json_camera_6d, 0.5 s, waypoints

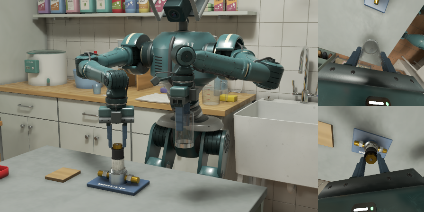R -135 121 1325, 0 98 20, 100 -2 6, 34. L 73 56 1239, 1 98 20, 34 -19 92, 56. Base. Camera 528, 0 -98 -20
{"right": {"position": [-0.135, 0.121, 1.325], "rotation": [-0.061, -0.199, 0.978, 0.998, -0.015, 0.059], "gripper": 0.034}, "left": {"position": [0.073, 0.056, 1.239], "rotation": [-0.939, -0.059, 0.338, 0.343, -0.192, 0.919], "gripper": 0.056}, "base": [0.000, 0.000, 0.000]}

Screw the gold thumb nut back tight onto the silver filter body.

{"right": {"position": [-0.135, 0.121, 1.325], "rotation": [0.138, -0.198, 0.970, 0.990, 0.024, -0.136], "gripper": 0.000}, "left": {"position": [0.073, 0.055, 1.239], "rotation": [-0.939, -0.059, 0.339, 0.343, -0.192, 0.919], "gripper": 0.046}, "base": [0.000, 0.000, 0.000]}
